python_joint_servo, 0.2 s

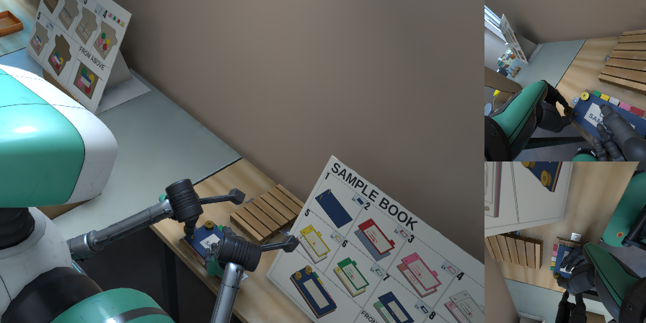R joints 16 5 -28 110 26 -80 153, 478 55 64, 48 84 -27, -13 -23 -96, 17, tips 15 31 125, 21 63 125, 3 63 125, -12 63 121, -28 65 110. L joints 18 5 -32 114 -31 -115 75, 444 140 53, 1 0 -100, -53 -85 0, 6, tips 15 -33 124, 15 -63 125, 6 -45 63, -10 -42 56, -22 -42 50. Torso joints 221. Base. Camera -54 -510 1000, 52 52 -68, 73 -68 4
right.servo_j([0.278, 0.089, -0.492, 1.922, 0.454, -1.402, 2.666])
right.gripper.move(0.017)
right.move_thumb(0.015, 0.031, 0.125)
right.move_index(0.021, 0.063, 0.125)
right.move_middle(0.003, 0.063, 0.125)
right.move_ring(-0.012, 0.063, 0.121)
right.move_little(-0.028, 0.065, 0.110)
left.servo_j([0.323, 0.088, -0.553, 1.987, -0.542, -2.008, 1.304])
left.gripper.move(0.006)
left.move_thumb(0.015, -0.033, 0.124)
left.move_index(0.015, -0.063, 0.125)
left.move_middle(0.006, -0.045, 0.063)
left.move_ring(-0.010, -0.042, 0.056)
left.move_little(-0.022, -0.042, 0.050)
torso.move(0.221)
base.move(0.000, 0.000, 0.000)

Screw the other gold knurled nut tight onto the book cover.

right.servo_j([0.275, 0.090, -0.491, 1.919, 0.455, -1.396, 2.663])
right.move_middle(0.003, 0.064, 0.125)
left.servo_j([0.330, 0.073, -0.563, 1.962, -0.548, -2.000, 1.315])
left.gripper.move(0.000)
left.move_thumb(0.016, -0.043, 0.121)
left.move_index(0.016, -0.053, 0.122)
left.move_ring(-0.011, -0.042, 0.057)
